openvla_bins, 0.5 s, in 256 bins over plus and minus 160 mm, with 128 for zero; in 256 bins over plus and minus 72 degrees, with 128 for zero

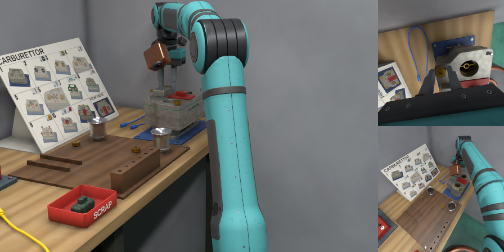R -70 -131 1818, 0 95 30, 94 11 -33, 30. Camera 539, 0 -95 -30

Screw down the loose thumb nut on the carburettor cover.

128 128 128 128 186 146 0
